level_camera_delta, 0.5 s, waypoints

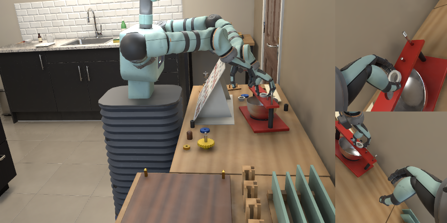R 249 353 1120, 0 100 0, 100 0 6, 46, tips 12 10 105, 20 68 106, 5 69 105. L 396 472 1343, 0 100 0, -92 0 38, 31, tips 12 -16 104, 20 -59 105, 6 -61 105. Base. Camera 605, -3 36 93, 100 7 0

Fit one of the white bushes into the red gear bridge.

R500500500500500500501t500500500i500500500m500499500 L500500500500500500503t499501500i500498500m500498500 B500500500
